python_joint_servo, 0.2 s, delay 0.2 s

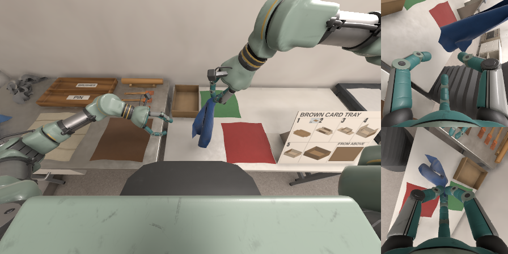R joints 106 42 -88 126 124 -87 115, 420 -88 1183, 18 33 -93, 98 -10 15, 1, tips 0 -9 147, 5 5 147, -8 3 147. L joints 45 55 -59 110 -86 61 -79, 423 111 1009, -1 -85 -53, -7 -53 84, 60, tips 0 38 146, 33 -19 147, -33 -19 147. Torso joints 471. Base. Head 0 57. Camera 96 0 1494, 54 0 -84, 0 -100 0
right.servo_j([1.851, 0.739, -1.529, 2.205, 2.160, -1.517, 2.016])
right.gripper.move(0.001)
right.move_thumb(0.000, -0.009, 0.147)
right.move_index(0.005, 0.005, 0.147)
right.move_middle(-0.008, 0.003, 0.147)
left.servo_j([0.789, 0.955, -1.030, 1.925, -1.493, 1.059, -1.373])
left.gripper.move(0.060)
left.move_thumb(0.000, 0.038, 0.146)
left.move_index(0.033, -0.019, 0.147)
left.move_middle(-0.033, -0.019, 0.147)
torso.move(0.471)
base.move(0.000, 0.000, 0.000)
head.move(-0.002, 0.994)

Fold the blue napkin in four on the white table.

right.servo_j([1.851, 0.739, -1.528, 2.206, 2.160, -1.517, 2.014])
right.gripper.move(0.005)
right.move_thumb(0.000, 0.005, 0.139)
right.move_index(-0.012, -0.007, 0.135)
right.move_middle(0.011, -0.007, 0.135)
left.servo_j([0.789, 0.953, -1.032, 1.928, -1.498, 1.056, -1.367])
left.move_middle(-0.032, -0.019, 0.147)
